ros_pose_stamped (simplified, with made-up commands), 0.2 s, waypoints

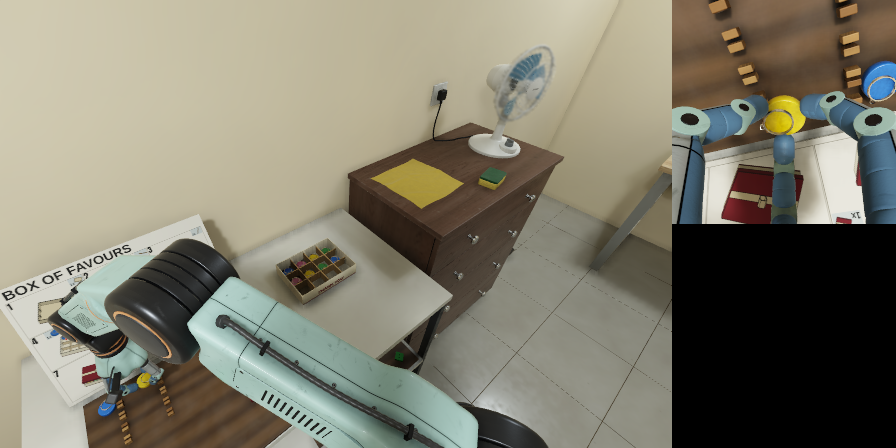R 545 324 53, 0 0 -100, 72 70 0, 29, tips 0 -22 146, 20 11 147, -20 11 146. Base. Camera 36 160 779, 61 -46 -65, -60 -80 0
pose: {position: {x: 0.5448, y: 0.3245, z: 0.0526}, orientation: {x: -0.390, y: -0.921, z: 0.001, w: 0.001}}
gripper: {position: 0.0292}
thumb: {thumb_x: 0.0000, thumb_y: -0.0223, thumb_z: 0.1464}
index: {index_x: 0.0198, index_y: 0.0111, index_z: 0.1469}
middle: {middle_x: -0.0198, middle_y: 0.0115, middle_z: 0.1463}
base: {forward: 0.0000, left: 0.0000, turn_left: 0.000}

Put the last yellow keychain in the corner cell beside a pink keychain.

pose: {position: {x: 0.5456, y: 0.2814, z: 0.0684}, orientation: {x: -0.329, y: -0.944, z: 0.003, w: 0.001}}
gripper: {position: 0.0143}
thumb: {thumb_x: 0.0000, thumb_y: -0.0174, thumb_z: 0.1455}
index: {index_x: 0.0132, index_y: 0.0075, index_z: 0.1445}
middle: {middle_x: -0.0136, middle_y: 0.0087, middle_z: 0.1444}
base: {forward: -0.0002, left: 0.0001, turn_left: 0.000}
